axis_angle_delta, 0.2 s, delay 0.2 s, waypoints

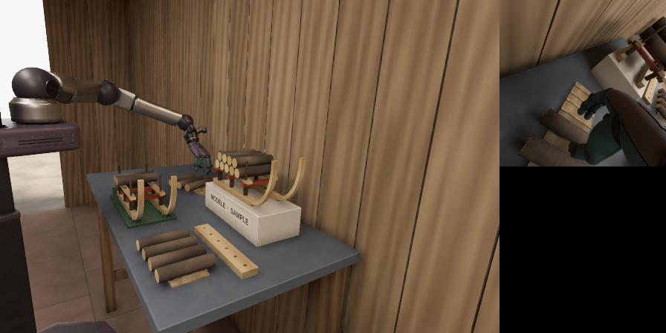R 673 -60 87, -1 10 -99, 5 -99 -10, 46, tips 15 16 124, 24 77 125, 6 77 125, -10 41 66, -21 39 59. Base. Camera -265 -1095 465, 76 60 -24, 63 -77 4

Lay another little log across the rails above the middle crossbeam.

position: 0.0 -0.3 -3.6; rotation: -0.39 -0.63 0.67 0.1; gripper: 3.7; thumb: 0.1 0.7 -0.1; index: 0.0 -0.3 0.0; middle: 0.0 -0.4 -0.1; ring: 0.0 0.0 0.0; little: 0.1 0.0 -0.1
base: 0.0 0.0 0.0
